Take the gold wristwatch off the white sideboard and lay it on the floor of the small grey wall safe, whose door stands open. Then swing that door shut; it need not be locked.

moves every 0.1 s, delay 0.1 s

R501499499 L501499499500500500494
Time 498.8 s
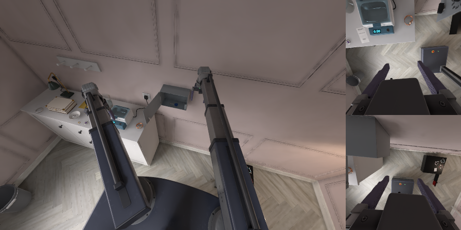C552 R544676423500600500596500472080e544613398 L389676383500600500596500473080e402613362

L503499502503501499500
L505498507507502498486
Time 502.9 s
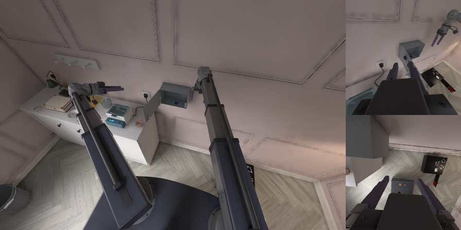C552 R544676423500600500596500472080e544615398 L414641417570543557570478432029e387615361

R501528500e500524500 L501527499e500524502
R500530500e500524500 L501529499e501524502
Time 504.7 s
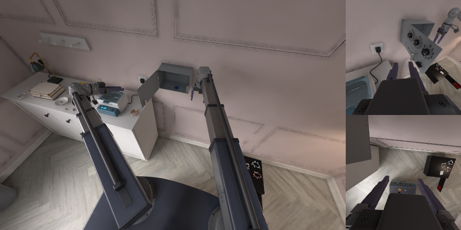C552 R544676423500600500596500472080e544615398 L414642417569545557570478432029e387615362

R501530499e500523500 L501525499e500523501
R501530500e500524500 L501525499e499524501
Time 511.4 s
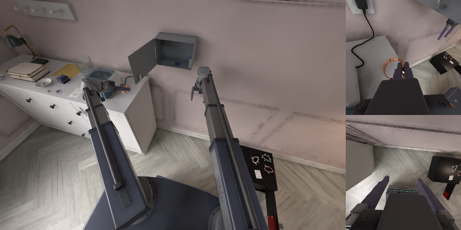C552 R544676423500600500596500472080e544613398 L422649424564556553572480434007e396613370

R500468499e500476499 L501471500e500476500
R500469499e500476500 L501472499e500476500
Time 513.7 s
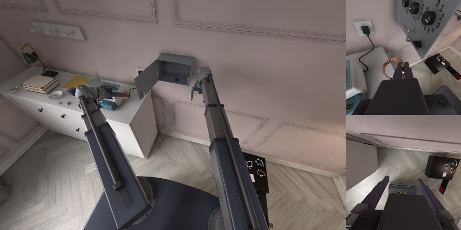C552 R544676423500600500596500472080e544613398 L423648404565556552571480433007e398613352

L528496459501502499500
L539496463501503498500
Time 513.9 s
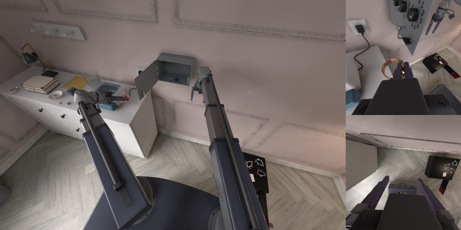C552 R544676423500600500596500472080e544613398 L428648396566555551570480432007e403613344

L548496468500503498500
L550496475500503499500
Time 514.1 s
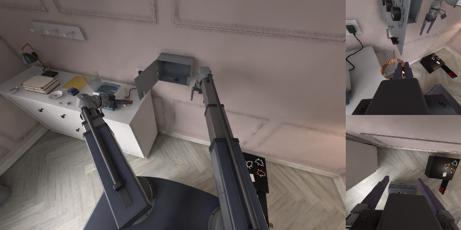C552 R544676423500600500596500472080e544613398 L437647389568554550568479430007e410613338

L548497481501502499500
L543497488501502499500
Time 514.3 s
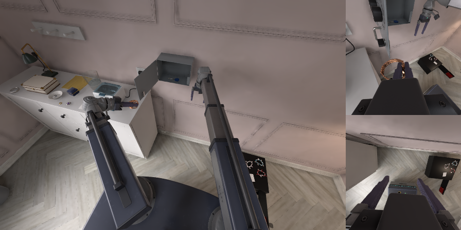C552 R544676423500600500596500472080e544613398 L448647385569553549567479429007e418613333

L538497501
L536497513501499499500
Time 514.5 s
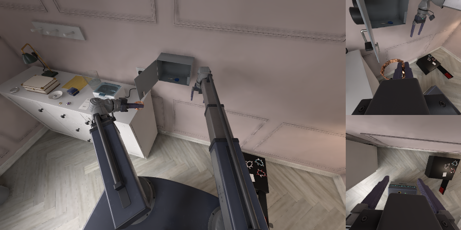C552 R544676423500600500596500472080e544613398 L455647385569553549566479428007e425613333

L537496524501495499500
L539496532501492499500
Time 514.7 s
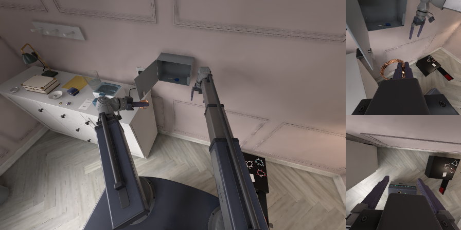C552 R544676423500600500596500472080e544613398 L463646389568552551568479430007e431613335

L540496538501488499500
L539496541501484499500
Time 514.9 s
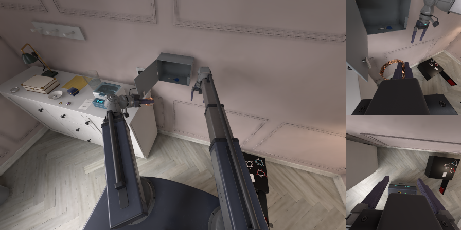C552 R544676423500600500596500472080e544613398 L471646397565552556573479435007e439613338

L532496538501481499500
L525496535501480499500
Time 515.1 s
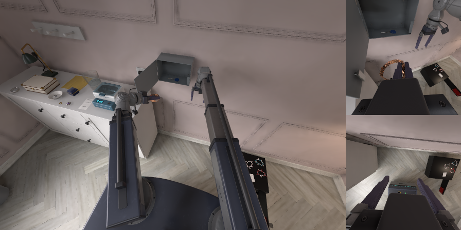C552 R544676423500600500596500472080e544613398 L478645405558551564580479445007e447613340

L518496532501480499500
L512497530501480499500
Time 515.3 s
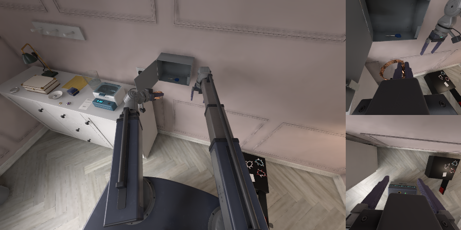C552 R544676423500600500596500472080e544613398 L482645412548550572587478456007e455613342

L508497534501481500500
L507497540501481500500
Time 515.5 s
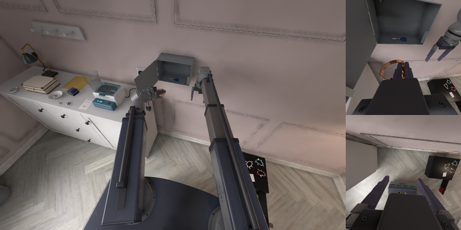C552 R544676423500600500596500472080e544613398 L483645418538550578592478468007e461613345

L506497545501482500500
L506497544501482499500
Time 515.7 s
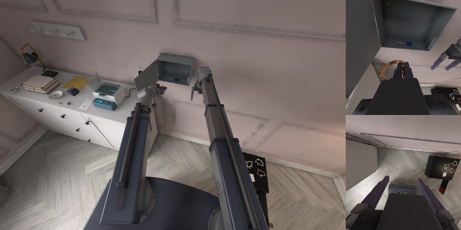C552 R544676423500600500596500472080e544613398 L485645427528549582596478480007e466613351

L505497538501485499500
L504497528501488500500
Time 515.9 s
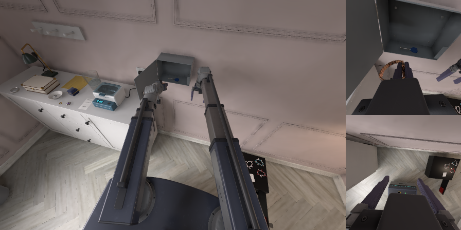C552 R544676423500600500596500472080e544613398 L486644436519549585597478491007e472613357

L502498515
L500498505500497500500
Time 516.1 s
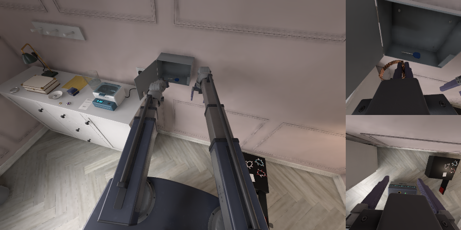C552 R544676423500600500596500472080e544613398 L486644440514549586598478496007e475613361

hold
hold
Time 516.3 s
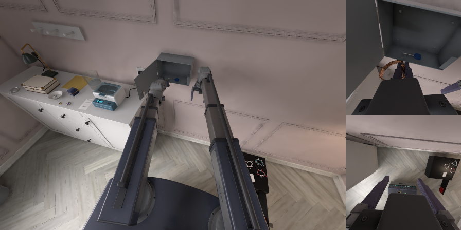C552 R544676423500600500596500472080e544613398 L486644440514548586597478497007e475613361

hold
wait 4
L503499508
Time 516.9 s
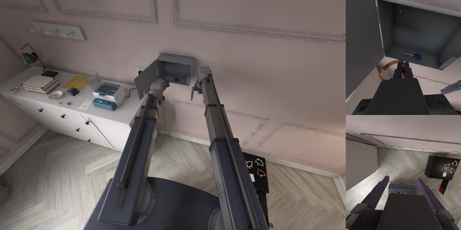C552 R544676423500600500596500472080e544613398 L486644440514548586597478497007e475613361

L506499518
L509500527
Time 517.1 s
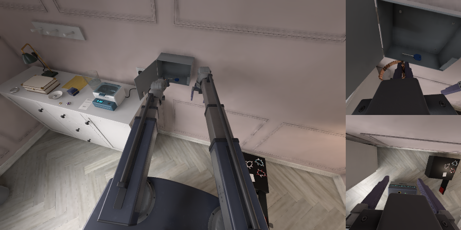C552 R544676423500600500596500472080e544613398 L487644443514549586597478497007e476613364

L510500531
L511500533
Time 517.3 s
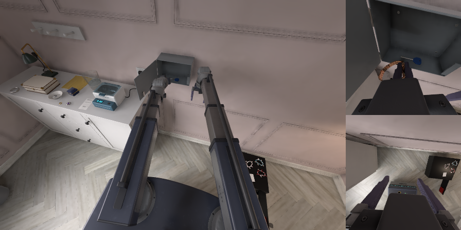C552 R544676423500600500596500472080e544613398 L489644449514549586597478497007e477613371

L511499534500500500500
L509499532
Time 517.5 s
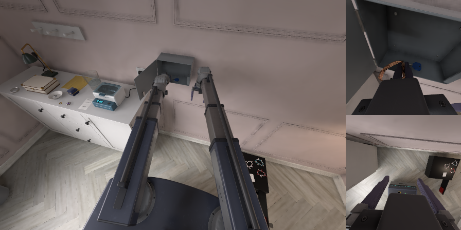C552 R544676423500600500596500472080e544613398 L491644457514549586597478497007e479613378

L508499529
L507500525499500500500
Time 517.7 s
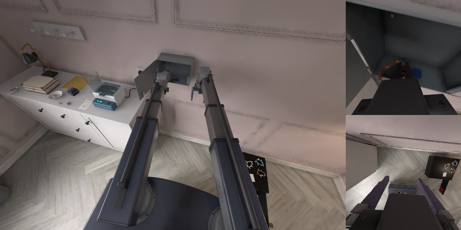C552 R544676423500600500596500472080e544613398 L493644463514549586598478497007e481613384

L506502521
L503505513497500501500
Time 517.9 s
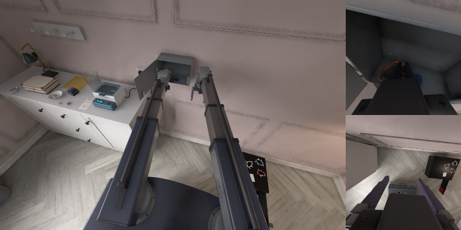C552 R544676423500600500596500472080e544613398 L494645468514550585598478497007e482613389

L501508506495500501500
L501508501495500501500
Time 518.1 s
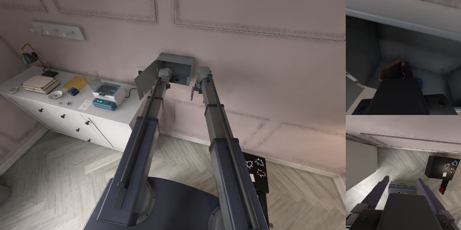C552 R544676423500600500596500472080e544613398 L494647469513553584598479498007e482613392

L500507500496500501514
L500504499497500501500
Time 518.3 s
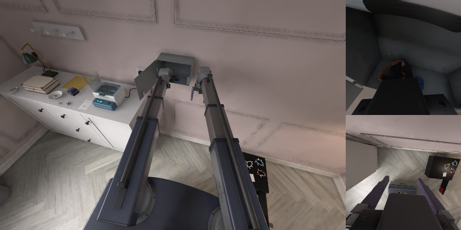C552 R544676423500600500596500472080e544613398 L494648469513556582598479499007e482613393

L500501499
hold
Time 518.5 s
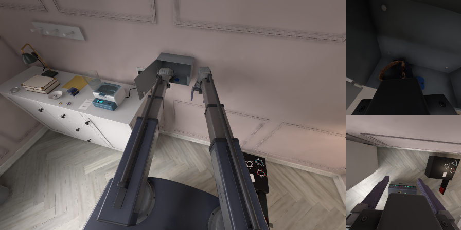C552 R544676423500600500596500472080e544613398 L494649469513557581598479499016e483613394

hold
hold
